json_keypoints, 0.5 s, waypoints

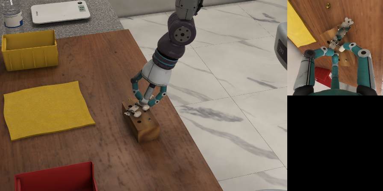R 471 -117 64, 40 -12 -91, -52 79 -33, 18, tips 0 -10 111, 25 14 123, -8 5 111. Camera 735 823 762, -23 -79 -57, -96 28 -1
{"arm": {"points": [423.3, -103.7, 173.4, 480.9, -132.5, 70.4, 461.0, -102.5, 57.9], "thumb": [0.0, -9.7, 111.3], "index": [24.8, 14.3, 123.1], "middle": [-7.9, 4.5, 111.2]}}

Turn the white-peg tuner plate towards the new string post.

{"arm": {"points": [441.4, -110.0, 173.6, 487.7, -142.9, 66.2, 489.7, -105.3, 62.2], "thumb": [0.0, -9.8, 111.6], "index": [24.8, 14.1, 123.1], "middle": [-8.0, 4.9, 111.3]}}
